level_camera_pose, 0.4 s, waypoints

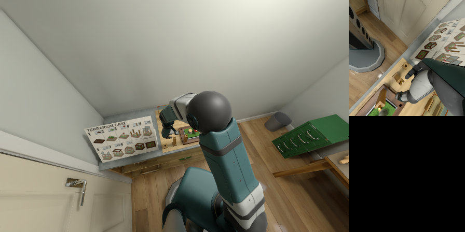R -3 734 334, 58 80 15, -77 60 -20, 28, tips 15 17 125, 15 76 125, 6 44 74. Base. Head 28 56. Camera 1756, 0 83 56, 100 0 0
R499684333558580515423560480028t500500500i500500500m500500500 B500500500 E500500

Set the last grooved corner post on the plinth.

R499699333558580515423560481028 E499500
